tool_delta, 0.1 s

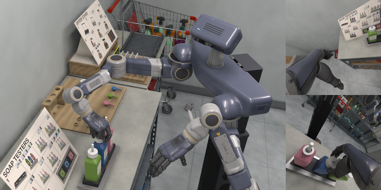R -119 1102 1238, 0 100 0, 96 0 -29, 38, tips 15 19 124, 24 72 125, 6 72 125, -10 40 66, -22 39 60. L 143 905 889, 0 100 0, 96 0 29, 96, tips 15 12 123, 21 -106 124, 4 -106 125, -13 -107 122, -28 -104 102. Base. Camera 1286, 4 57 82, 100 -6 0

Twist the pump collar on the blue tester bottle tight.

R500500500500499529483t501514497i499497500m500496499r500500497l501500498 L500500500500500500500 B500500500
